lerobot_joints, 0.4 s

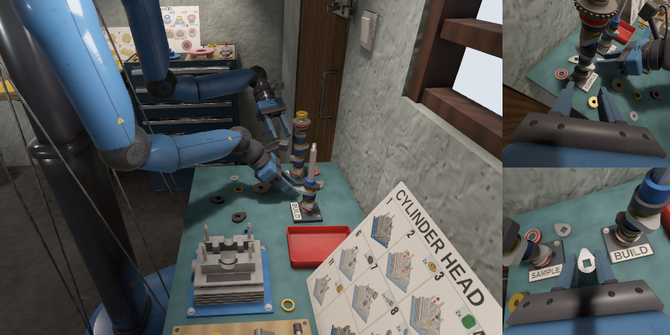R joints -45 1 76 -39 -52 -115, 479 31 33, 69 -1 -73, -3 -100 -2, 32. L joints 24 -4 97 49 -89 94, 459 198 125, 34 -67 -66, -89 -45 0, 44. Torso joints 836. Base. Camera 365 -721 589, -1 84 -54, 100 -1 -2
{"right_j1.pos": -45.3, "right_j2.pos": 1.4, "right_j3.pos": 76.3, "right_j4.pos": -39.2, "right_j5.pos": -51.6, "right_j6.pos": -114.7, "right_grip.pos": 34, "left_j1.pos": 23.6, "left_j2.pos": -4.2, "left_j3.pos": 96.7, "left_j4.pos": 48.8, "left_j5.pos": -89.0, "left_j6.pos": 93.9, "left_grip.pos": 47, "t1.pos": 836.2, "forward.pos": 0.0, "left.pos": 0.0, "turn_left.pos": 0.0}

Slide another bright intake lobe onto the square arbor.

{"right_j1.pos": -45.1, "right_j2.pos": -5.1, "right_j3.pos": 97.8, "right_j4.pos": -34.7, "right_j5.pos": -60.8, "right_j6.pos": -124.4, "right_grip.pos": 0, "left_j1.pos": 13.4, "left_j2.pos": -10.4, "left_j3.pos": 101.1, "left_j4.pos": 43.8, "left_j5.pos": -91.3, "left_j6.pos": 88.2, "left_grip.pos": 47, "t1.pos": 836.3, "forward.pos": 0.1, "left.pos": -0.1, "turn_left.pos": 0.0}
